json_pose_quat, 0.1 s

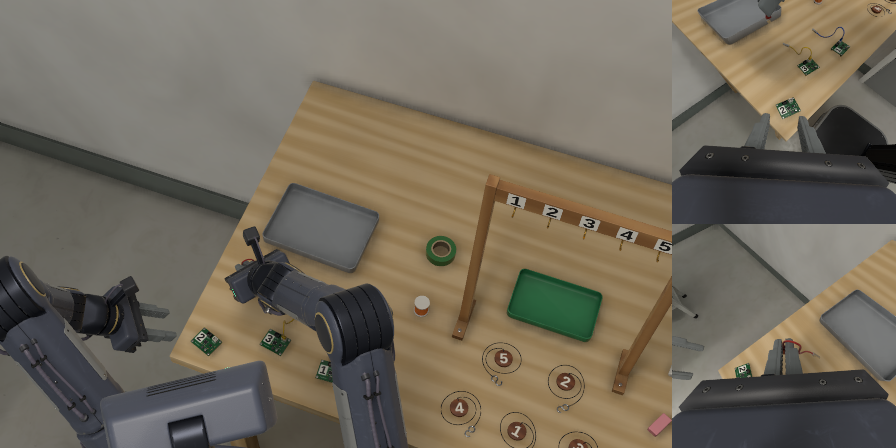R 491 204 911, 43 55 -72, 77 -63 -2, 4. L 357 318 866, 41 -53 -74, -79 -61 -1, 40. Camera -290 -252 2486, 50 17 -85, 29 -96 -2
{"right": {"position": [0.491, 0.204, 0.911], "rotation": [0.170, -0.839, -0.393, -0.337], "gripper": 0.004}, "left": {"position": [0.357, 0.318, 0.866], "rotation": [0.156, 0.836, -0.415, 0.322], "gripper": 0.040}}

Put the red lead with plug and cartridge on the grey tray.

{"right": {"position": [0.540, 0.191, 0.909], "rotation": [0.152, -0.859, -0.361, -0.329], "gripper": 0.000}, "left": {"position": [0.357, 0.318, 0.865], "rotation": [0.158, 0.836, -0.416, 0.321]}}
